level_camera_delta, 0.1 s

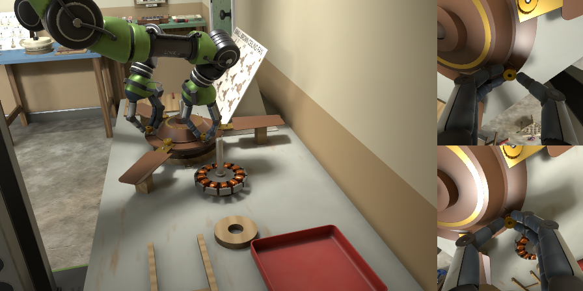R -56 437 945, 7 100 0, 97 -6 -23, 11, tips 0 -17 144, 12 10 146, -12 12 147. L -219 433 1005, 5 100 4, -69 7 -72, 21, tips 0 19 145, 12 -19 146, -12 -19 146. Base. Camera 526, -2 45 89, 100 4 0

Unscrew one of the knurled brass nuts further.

R498499497499470502498t500500500i500500500m500500500 L499504500500537502495t500499501i500504500m500503501 B500500500
